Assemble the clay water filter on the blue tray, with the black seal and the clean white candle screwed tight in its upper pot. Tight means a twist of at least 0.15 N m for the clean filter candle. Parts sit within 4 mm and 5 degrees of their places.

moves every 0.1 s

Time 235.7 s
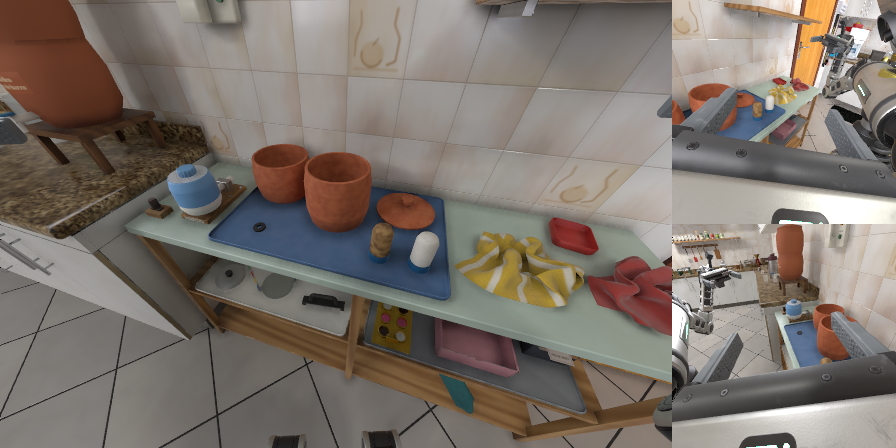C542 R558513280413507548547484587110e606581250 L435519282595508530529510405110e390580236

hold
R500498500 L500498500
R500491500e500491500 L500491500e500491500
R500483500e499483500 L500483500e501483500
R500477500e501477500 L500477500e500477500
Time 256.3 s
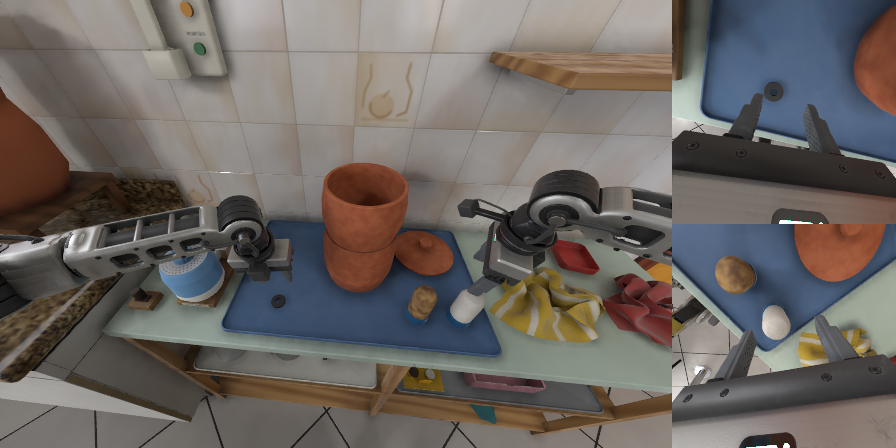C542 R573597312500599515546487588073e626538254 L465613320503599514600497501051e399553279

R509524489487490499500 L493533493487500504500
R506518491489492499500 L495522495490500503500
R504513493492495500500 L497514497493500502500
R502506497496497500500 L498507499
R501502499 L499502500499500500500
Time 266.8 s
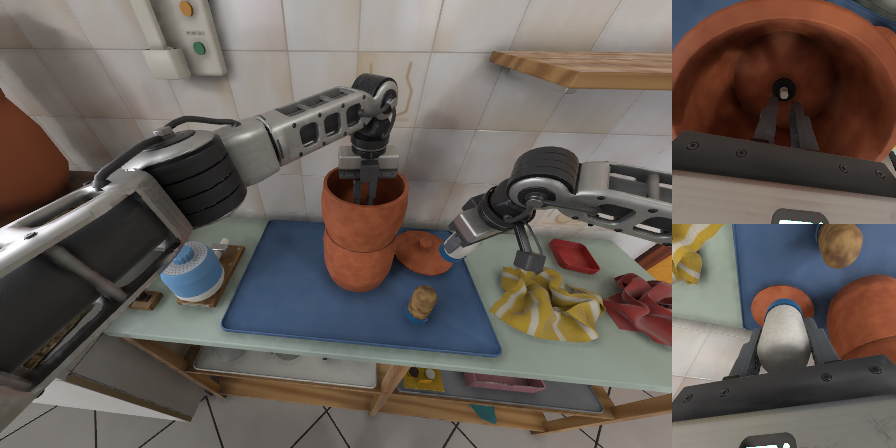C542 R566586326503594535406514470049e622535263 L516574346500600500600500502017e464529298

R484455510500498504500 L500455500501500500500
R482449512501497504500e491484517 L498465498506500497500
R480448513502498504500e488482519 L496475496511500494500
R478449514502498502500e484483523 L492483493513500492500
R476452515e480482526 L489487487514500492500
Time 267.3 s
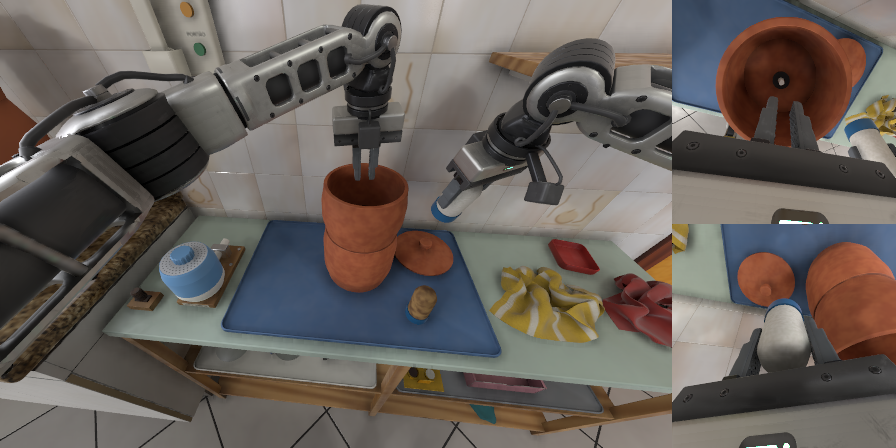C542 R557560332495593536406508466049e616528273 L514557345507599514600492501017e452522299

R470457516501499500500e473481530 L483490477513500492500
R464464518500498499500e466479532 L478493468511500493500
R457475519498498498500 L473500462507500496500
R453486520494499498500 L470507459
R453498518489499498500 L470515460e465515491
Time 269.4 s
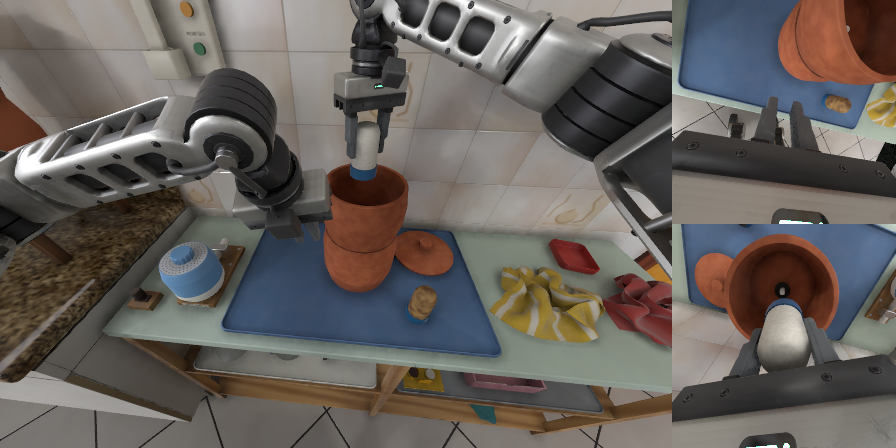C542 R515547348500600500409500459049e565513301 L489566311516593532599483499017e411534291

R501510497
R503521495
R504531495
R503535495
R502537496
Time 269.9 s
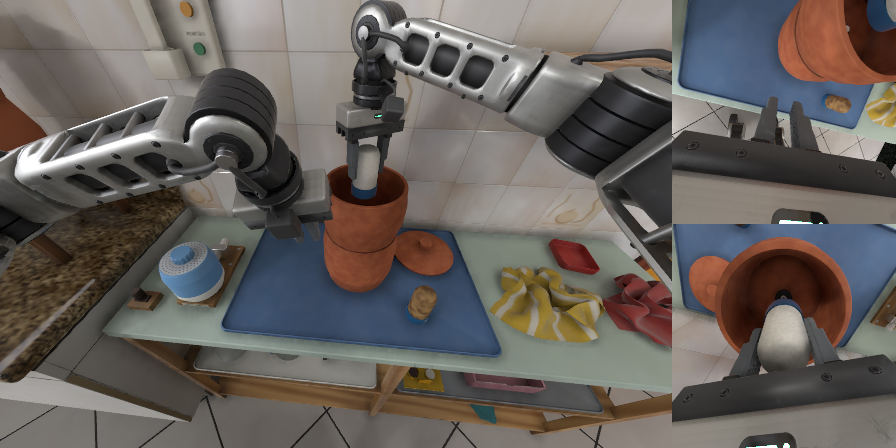C542 R516559346500600500409500459049e570519301 L489566311516593532599483499017e411534291

R501535498
R500529500
R500521500
R500514500
R500511499
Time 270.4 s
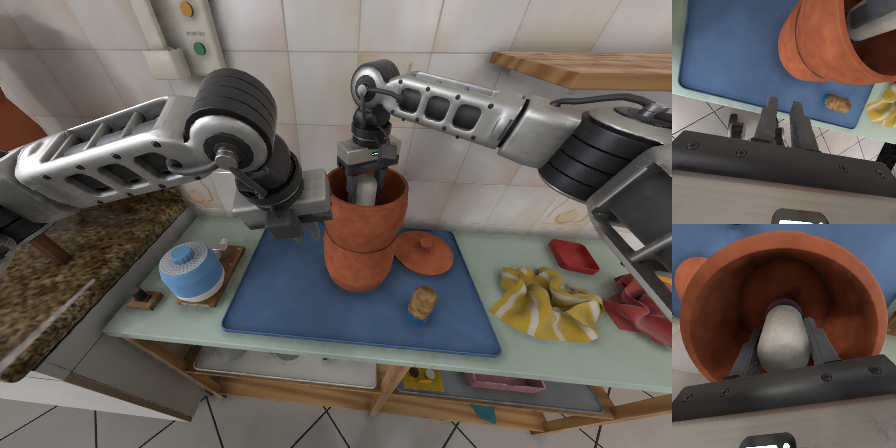C542 R516573346500600500409500459049e573526301 L489566311516593532599483499017e411534291

R500509500
R500508500
R500507500
R500506500
R500504500
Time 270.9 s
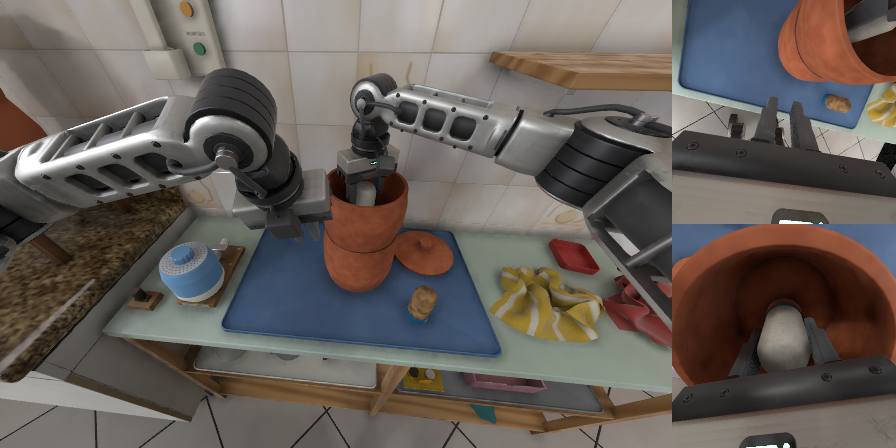C542 R516577346500600500409500460049e573528302 L489566311516593532599483499017e411534291

hold
hold
R500504500500520500500
R500504500500540500500
R500504500500550500500
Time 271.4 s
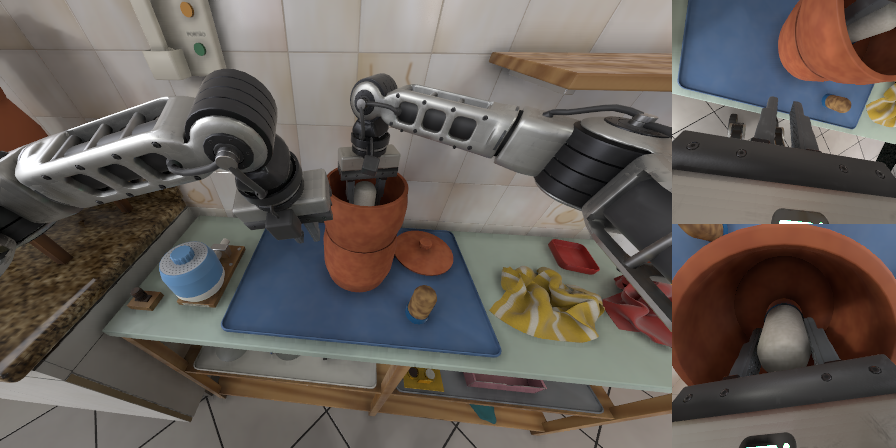C542 R516577346500600500400500496049e573528302 L489566311516593532599483499017e411534292

R500504500500553500500
R500504500500554500500
R500504500500554500500
R500504500500554500500
R500504500500554500500
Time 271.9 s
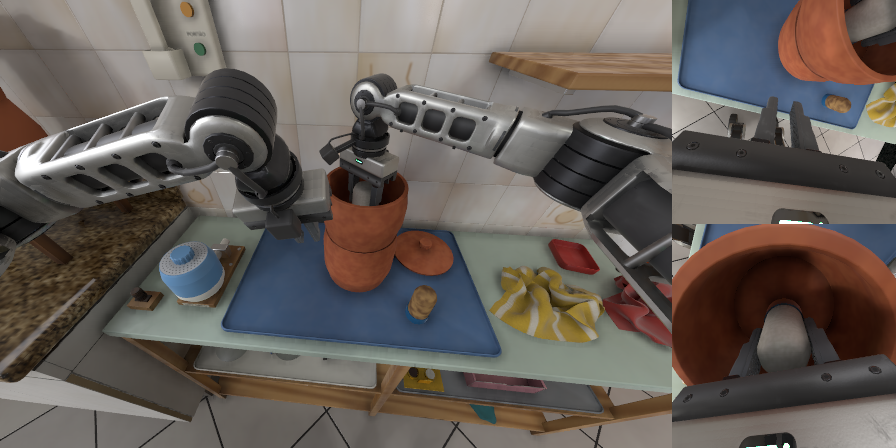C542 R516577346500600500441500581049e573529302 L489566311516593532599483499017e411534292

R500504499500554500500
R500504499500554500500
R501504499500554500500
R501504499500554500500
R501504499500554500500
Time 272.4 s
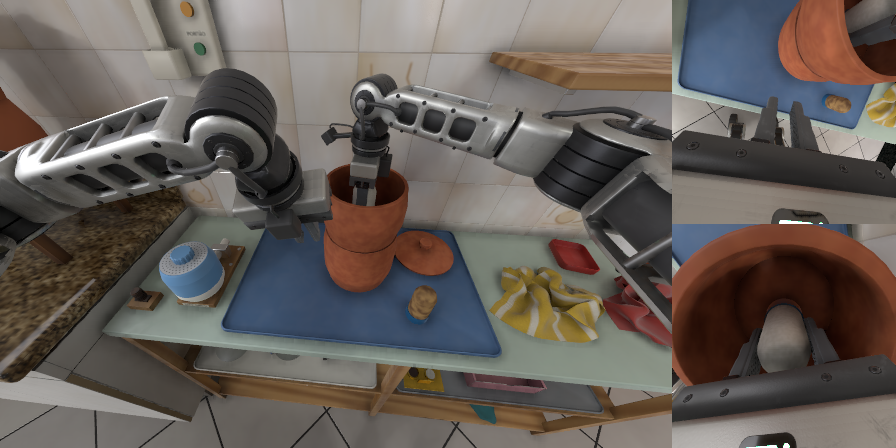C542 R516577346500600500536500593049e573529302 L489566311516593532599483499017e411534291

R500504499500554500500 L500500500
R500504499500554500500
R500504499500553500500e502499499
R500504499500553500500
R500504499500554500500
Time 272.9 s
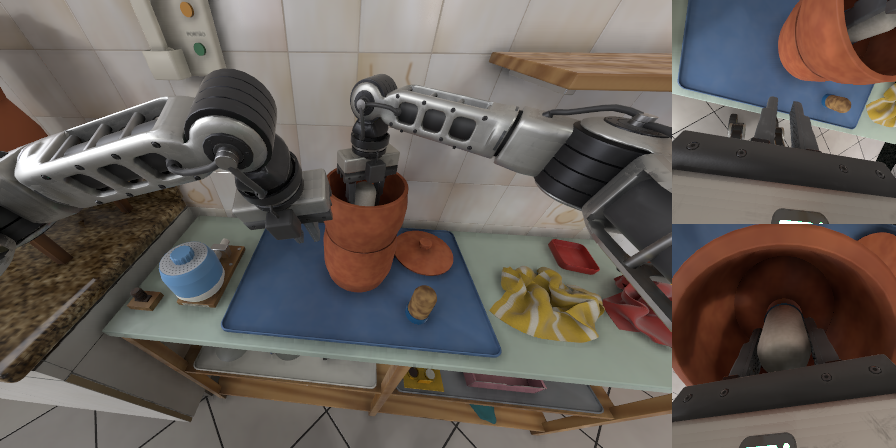C542 R516577346500600500598500522049e573528302 L489566311516593532599483499017e411534291

R500504498500554500500
R500504498500554500500
R500504498500554500500
R500504499500554500500
R500504499500554500500
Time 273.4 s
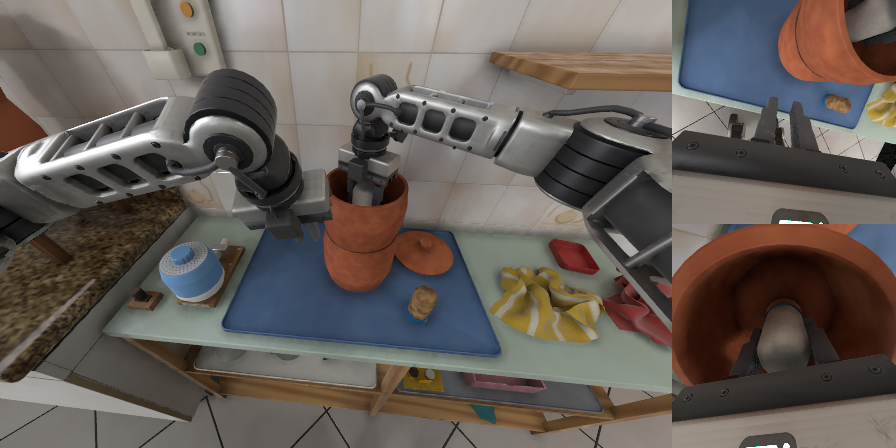C542 R517577346500600500578500438049e573528302 L489566311516593532599483499017e411534291

R500504499500554500500
R500504499500554500500
R499504499500553500500
R499504499500551500500
R499505499500543500510
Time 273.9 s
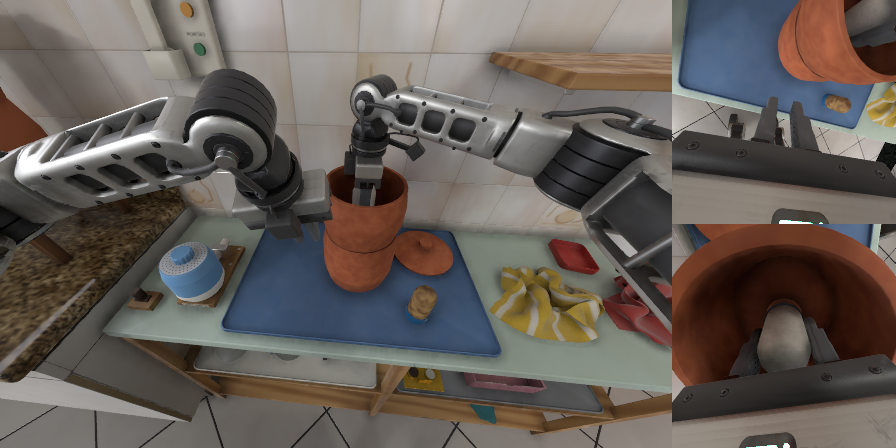C542 R516577346500600500484500401052e573529302 L489566311516593532599483499017e411534291

R499504499500509500509
R500502500500471500500
R501499500500450500500
R501500500500445500500
R500500500500444500500
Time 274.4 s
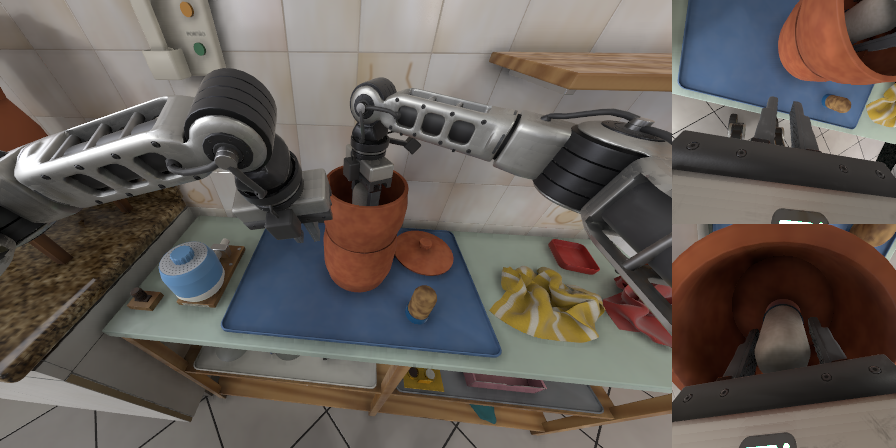C542 R516579346500600500546500411058e573529301 L489566311516593532599483499017e411534291

R500500500500444500500
R500500500500444500500
R500500500500444500500
R500500500500444500500
R500500500500444500500
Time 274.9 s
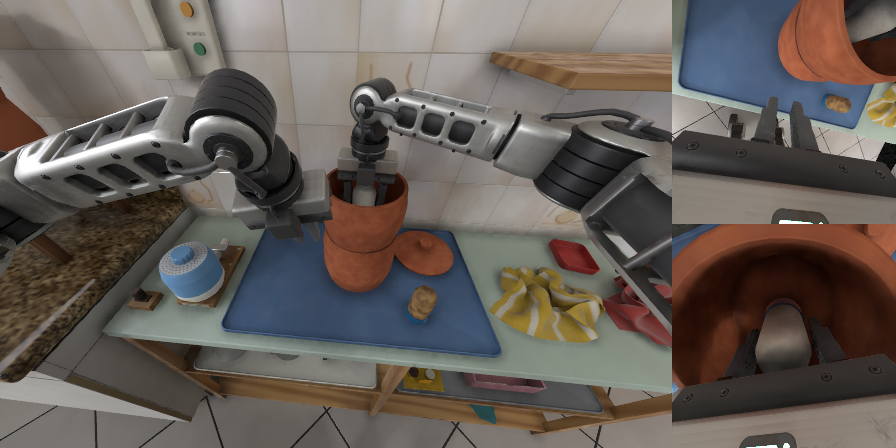C542 R516579346500600500600500494058e573529301 L489566311516593532599483499017e411534291

R500500500500444500500
R500500501500444500500
R500499501500444500500
R500499500500443500500
R500500499500443500500
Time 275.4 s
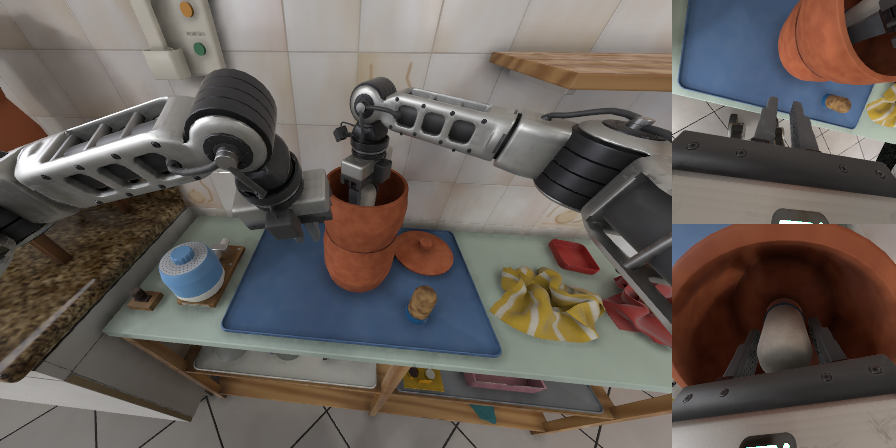C542 R516578346500600500555500584058e573529301 L489566311516593532599483499017e411534291

R500500500500444500500
R500500500499444500500
R500500500499444500500
R500500500500444500500
R500500500500444500500
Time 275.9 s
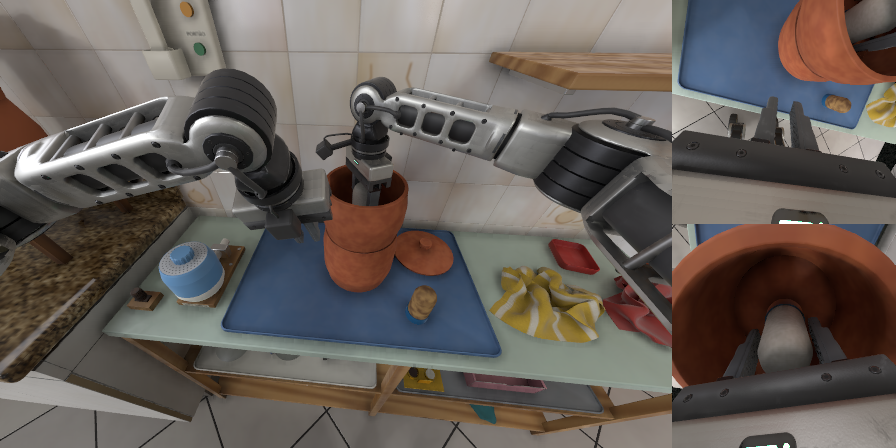C542 R516578346500600500456500590058e573529301 L489566311516593532599483499017e411534291

R500500500500444500500
R500500500500444500500
R500500500500444500500
R500500500500444500500
R500500500500444500500
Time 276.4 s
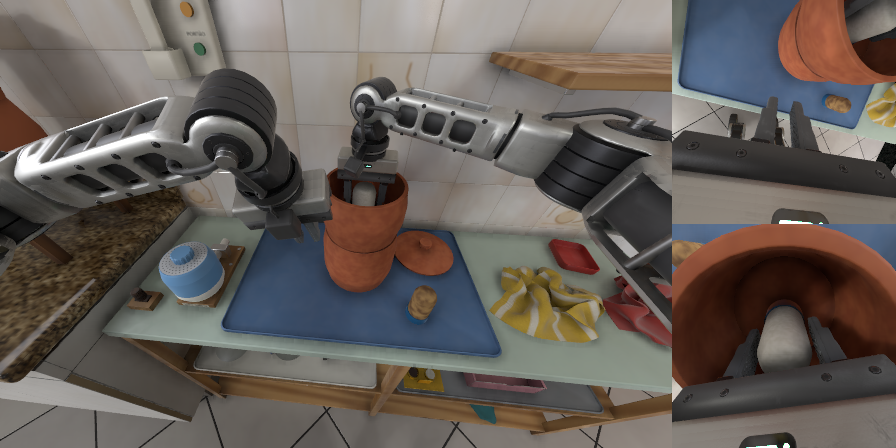C542 R516578346500600500400500507058e573529301 L489566311516593532599483499017e411534291

R500500500500444500500
R500500500500446500500
R500500500500451500500
R500500500500469500500
hold
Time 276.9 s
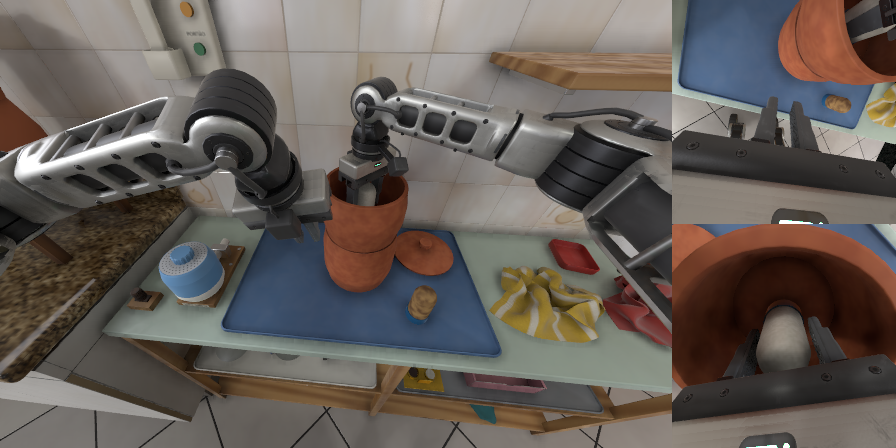C542 R516578346500600500424500435058e573529301 L489566311516593532599483499017e411534291

hold
hold
R500500500500521500460
R500500500500542500460
R499500500500553500460
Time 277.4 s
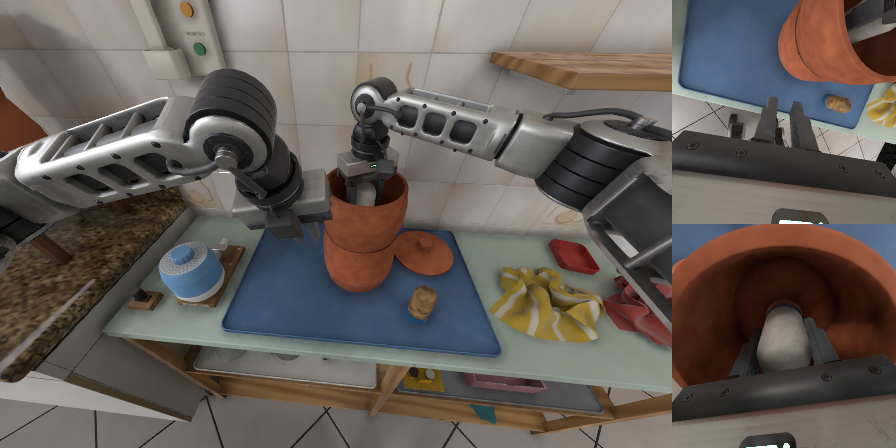C542 R516578346500600500405500469049e573529301 L489566311516593532599483499017e411534291

R500500500500555500490
R500500500500556500490
R500500500500556500490
R500500500500556500500
R500500500500556500500
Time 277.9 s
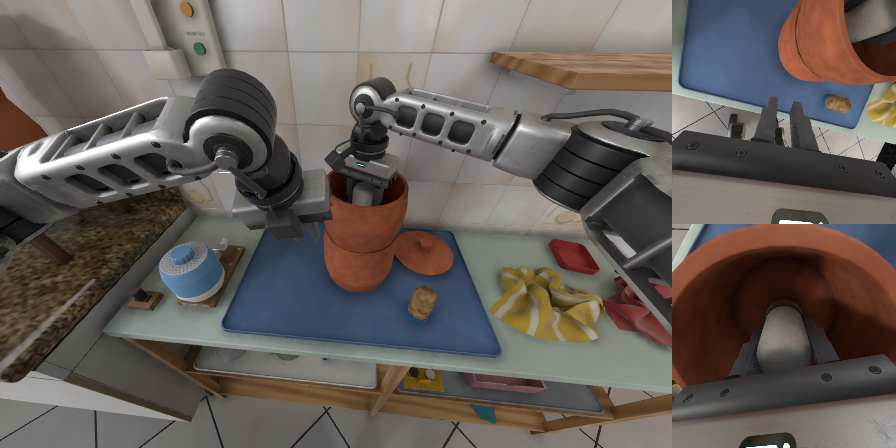C542 R516578346500600500425500566049e573529301 L489566311516593532599483499017e411534291

R501500500500556500500
R501500500500557500500e500497500
R501500500500557500500
R501500500500556500500
R501500499500556500500
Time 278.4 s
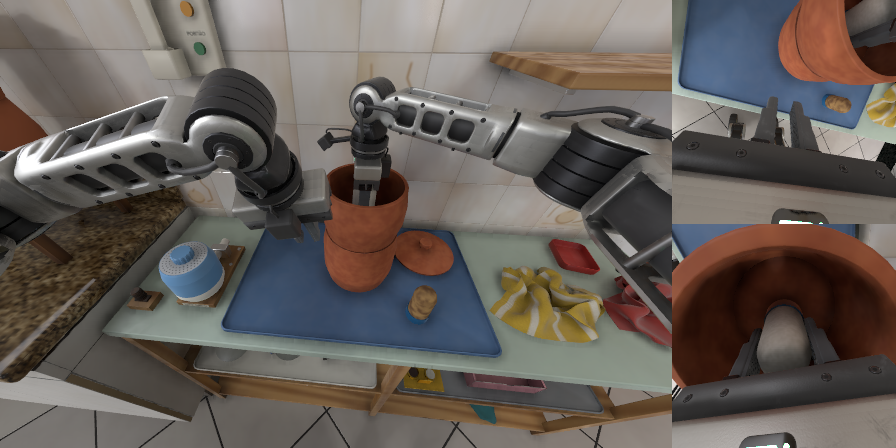C542 R516578346500600500520500598049e573529301 L489566311516593532599483499017e411534291

R501500499500556500500
R501500499500556500500
R501500499500556500500
R501500499500556500500
R501500498500556500500
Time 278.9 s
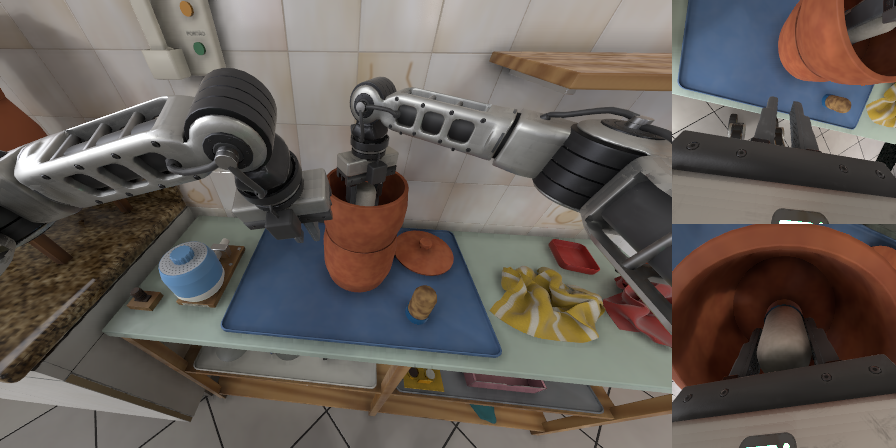C542 R516578346500600500595500533049e573529301 L489566311516593532599483499017e411534291

R501500498500556500500
R500500498500556500500
R500500498500556500500
R500500498500556500500
R500500498500556500500
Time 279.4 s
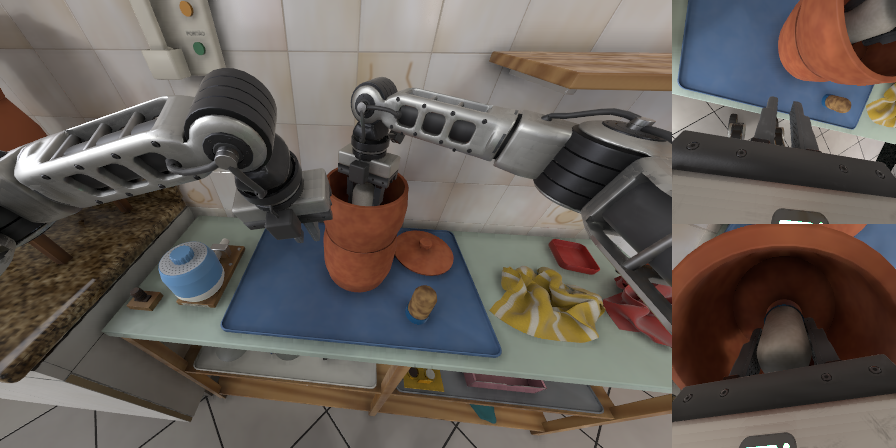C542 R517578346500600500576500435049e573529301 L489566311516593532599483499017e411534291

R500500499500556500500
R499500499500556500500
R499500499500556499500
R499500499500554500500
R499500499500545500510
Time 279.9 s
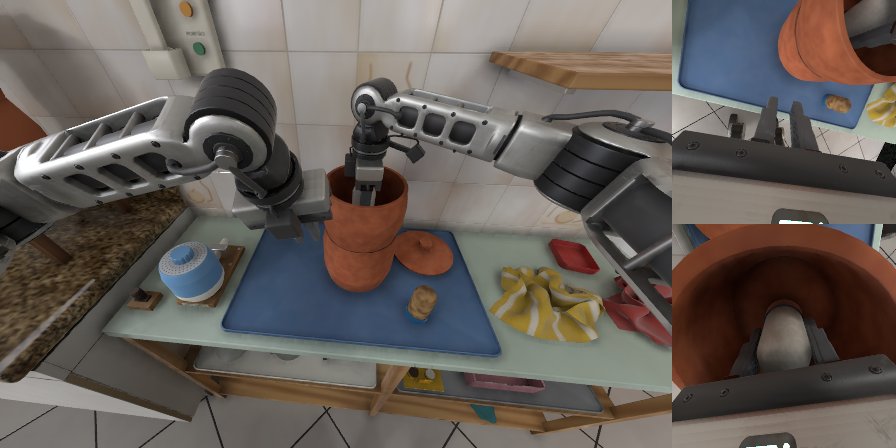C542 R517579346500600500485500401049e573529301 L489566311516593532599483499017e411534291

R499500499500509500509
R499500500500471500500
R500500500500451499500
R500500500500445499500
R500500500500444500500
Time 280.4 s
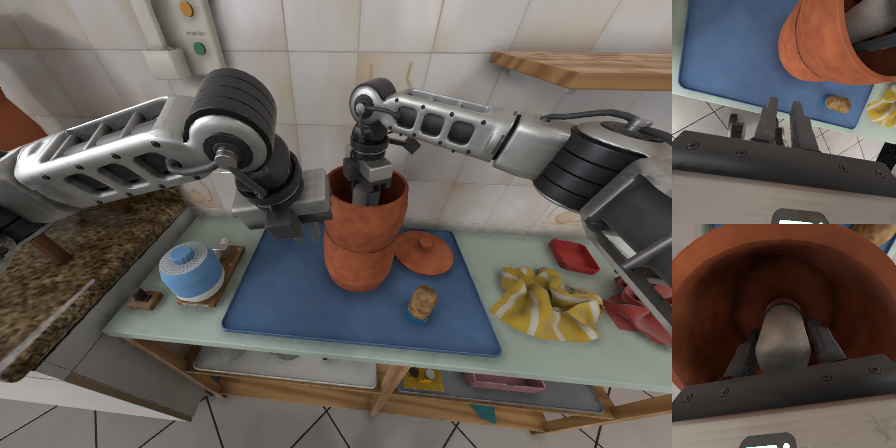C542 R516578346500600500546500411058e573529301 L489566311516593532599483499017e411534291

R500500500500444500500
R501500500500444500500
R500499500500443500500
R500499500500443500500
R500500500500444500500
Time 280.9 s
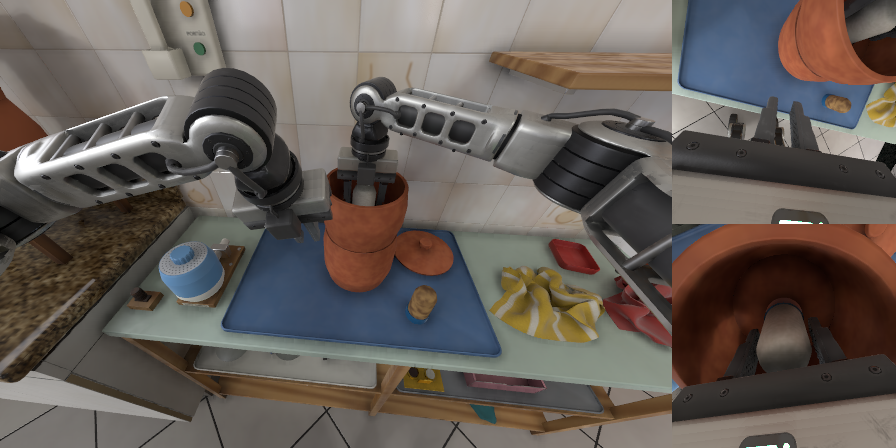C542 R516578346500600500600500495058e573529301 L489566311516593532599483499017e411534291

R500500500500444500500
R500500501500444500500
R500500500500444500500
R500500500500444500500
R500500500500444500500
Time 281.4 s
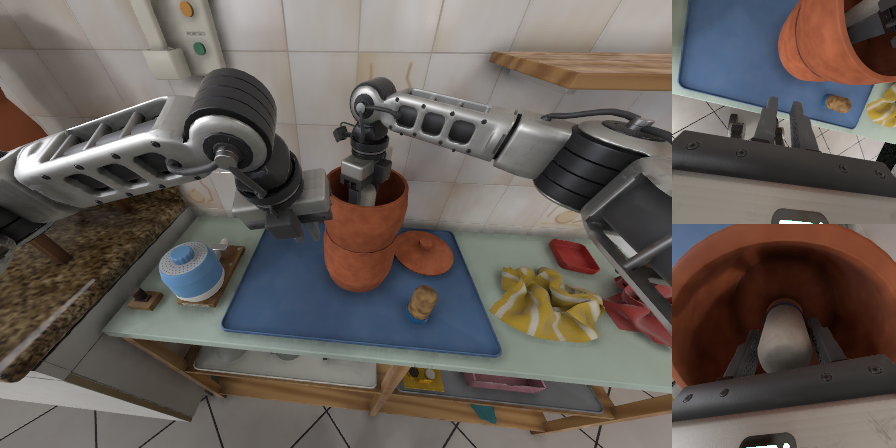C542 R516578346500600500555500584058e573529301 L489566311516593532599483499017e411534291

R500500500500444500500
R500500500500444500500
R500500500500444500500
R500499500500444500500
R500499500500443500500
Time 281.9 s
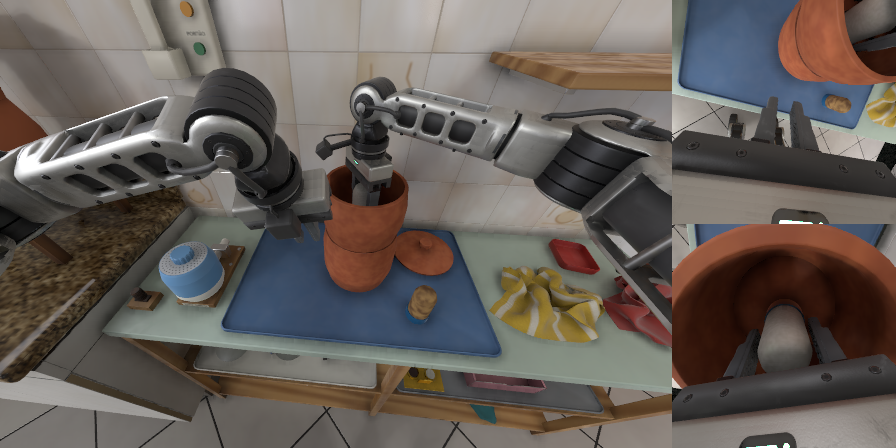C542 R516578346500600500456500590058e573529301 L489566311516593532599483499017e411534291

R500500500500443500500
R500500500500444500500
R500500500500444500500
R500500500500444500500
R500500500500444500500
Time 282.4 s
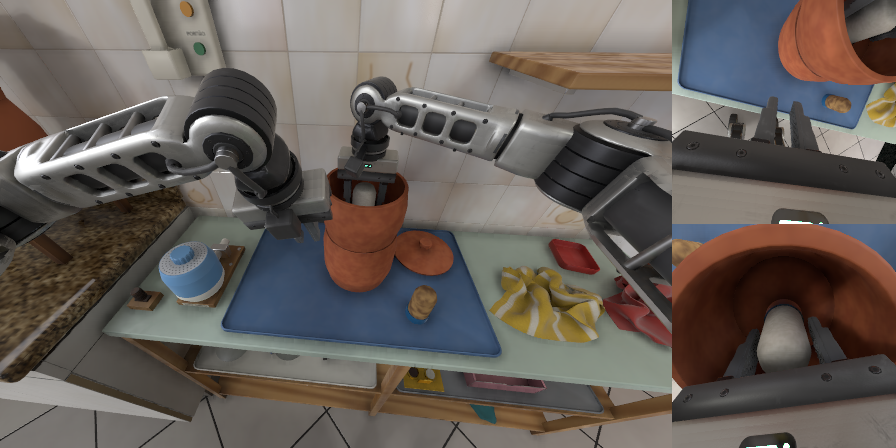C542 R516578346500600500401500517058e573529301 L489566311516593532599483499017e411534291

R500500500500444500500
R500500500500446500500
R500500500500451499500
R500500500500470499500
R500500500500489500500
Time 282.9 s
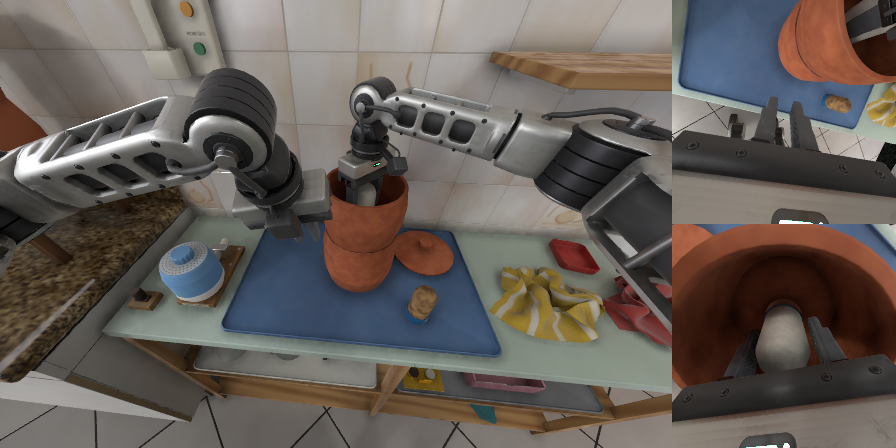C542 R516578346500600500424500435058e573529301 L489566311516593532599483499017e411534291

hold
hold
R500500500500521500460
R500500500500543500460
R500500500500553500460
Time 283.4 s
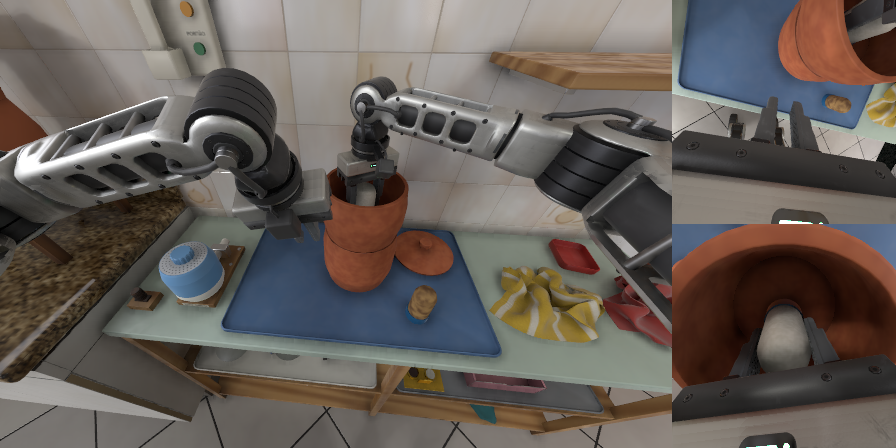C542 R516578346500600500405500469049e573529301 L489566311516593532599483499017e411534291

R500500500500555500490
R500500500500556500490
R500500500500556500490
R500500500500556500500
R500500500500556500500e500498500
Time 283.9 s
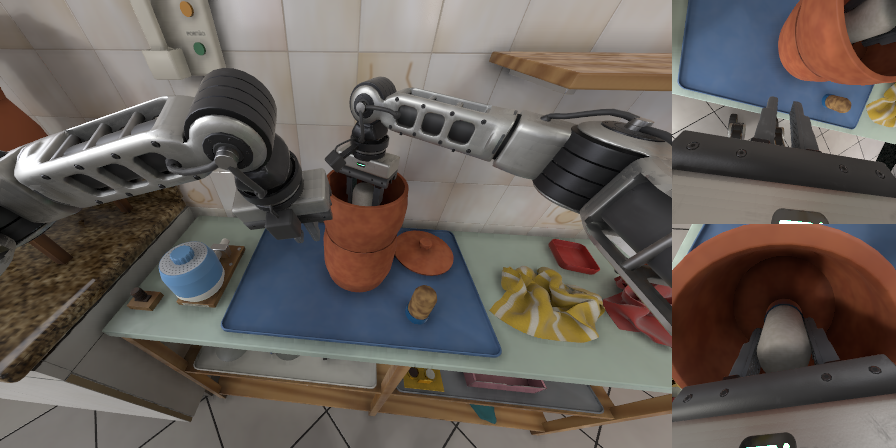C542 R516578346500600500425500566049e573529301 L489566311516593532599483499017e411534291

R500500500500556500500
R501500500500557500500
R501500500500557500500
R501500500500556500500
R501500500500556500500
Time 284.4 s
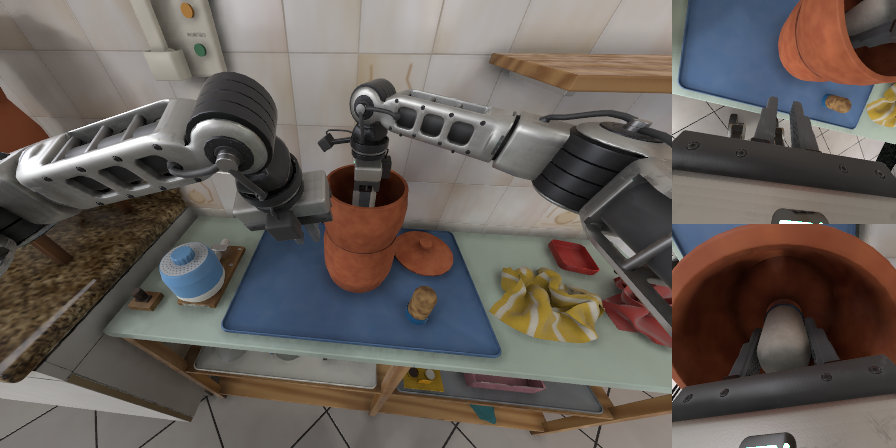C542 R516579346500600500519500598049e573530301 L489567311516593532599483499017e411534291

R501500500500556500500
R501500499500556500500
R501500499500556500500
R501500499500556500500
R501500499500557500500
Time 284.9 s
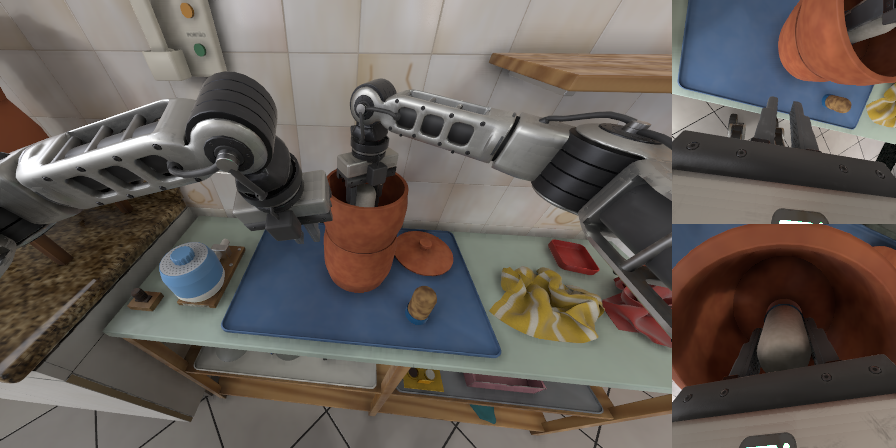C542 R516579346500600500594500533049e573530301 L489567311516593532599483499017e411534291

R500500499500557500500e501497499
R500500499500556500500
R500500499500556500500
R500500499500556500500
R500500499500556500500
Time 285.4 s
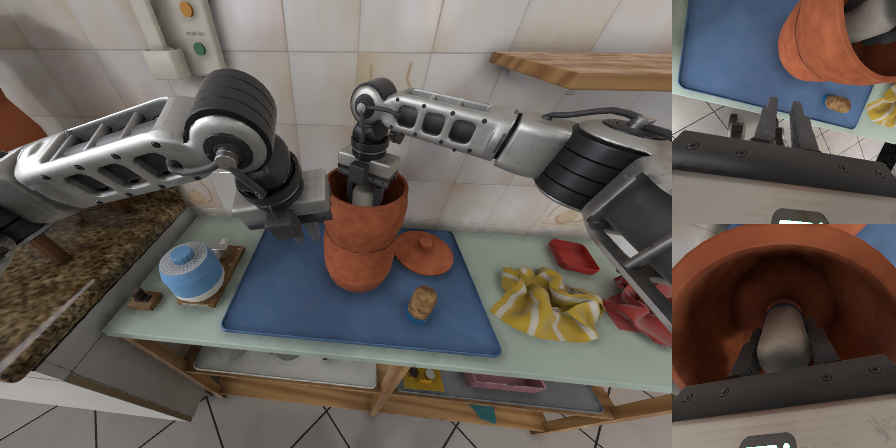C542 R516579346500600500576500435049e573529301 L489566311516593532599483499017e411534291

R500500499500556500500
R500500499500556500500
R500500499500556500500
R500500499500554500500
R500500499500545500510
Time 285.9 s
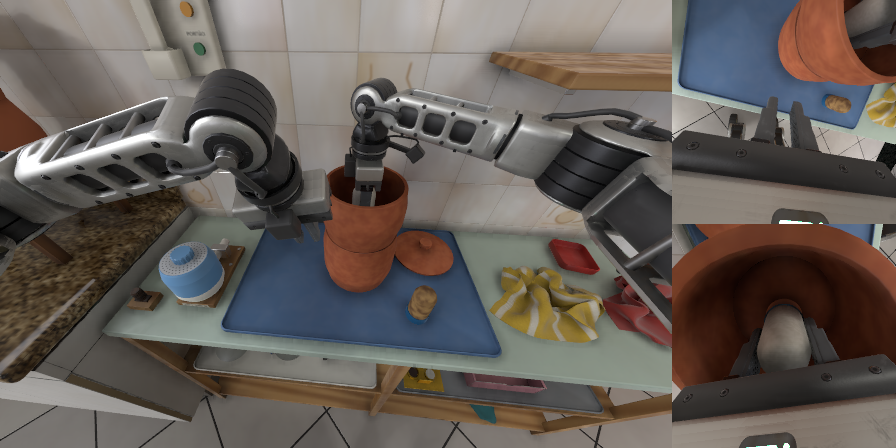C542 R517579346500600500485500401049e573529301 L489566311516593532599483499017e411534291

R500500500500509500509
R500500500500471500500
R500500500500451500500
R499500500500446500500
R500499500500444500500
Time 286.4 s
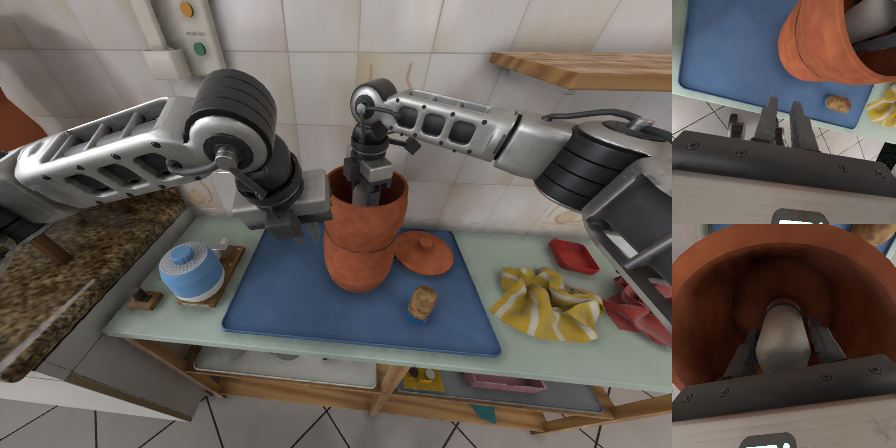C542 R516579346500600500546500411058e573529301 L489566311516593532599483499017e411534291

R500499500500444500500
R500499500500444500500
R500500500500444500500
R500500500500444500500
R500500500500444500500
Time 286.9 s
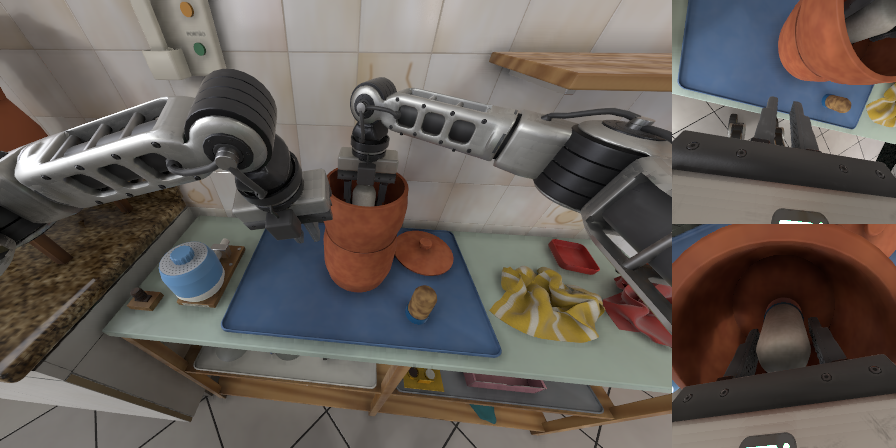C542 R516578346500600500600500494058e573529301 L489566311516593532599483499017e411534291

R500500500500444500500
R500500500500444500500
R500500500500444500500
R500499500500444500500
R500499500500446500500
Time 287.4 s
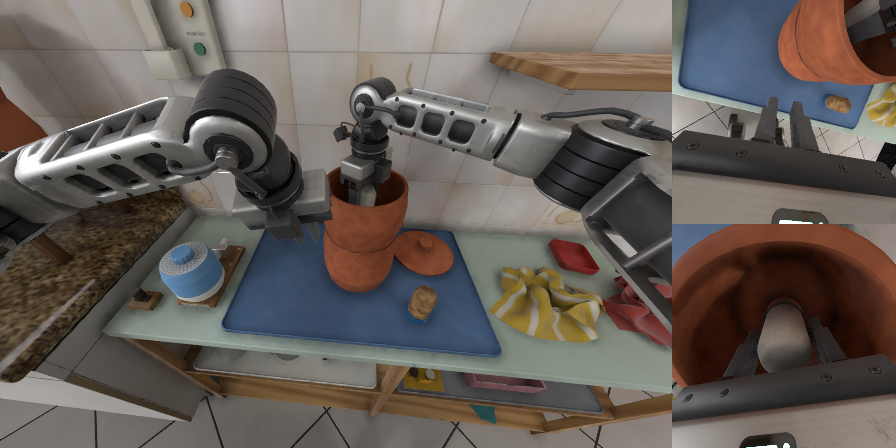C542 R516578346500600500556500583058e573529301 L489566311516593532599483499017e411534291

R500500500500452501500
R500500500500470501500
R500500501500489500500
hold
R500500500
